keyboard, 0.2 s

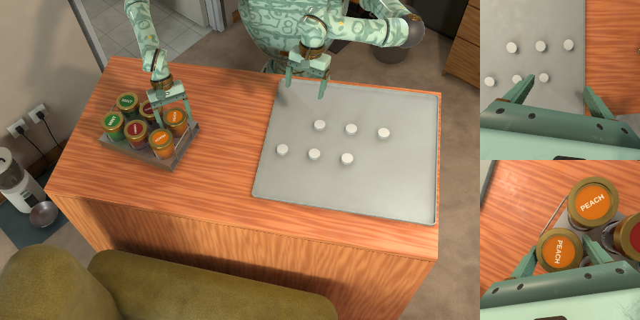R -312 1211 951, 15 90 -40, -94 0 -35, 83. L 94 1109 966, -13 97 -22, -87 0 49, 95. Base. Camera 1297, -7 84 55, 100 9 0

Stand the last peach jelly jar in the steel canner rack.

R> r14 w1
